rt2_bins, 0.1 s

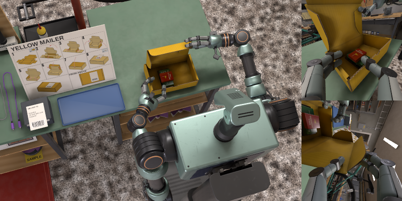R 537 -82 1047, 17 98 -11, -20 14 97, 37, tips 0 -26 145, 12 30 147, -12 28 147. L 439 81 920, 74 -62 -26, -67 -72 -19, 46, tips 0 32 146, 12 -31 146, -12 -31 147. Base. Camera -186 351 2583, 31 -12 -94, -27 -96 4

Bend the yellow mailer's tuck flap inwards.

0 127 127 125 126 116 124 187 128 128 128 128 127 128 128 128 128 128 128 128 128 128 128 154 128 128 128 128 128 128 128 128 128 128 128 128
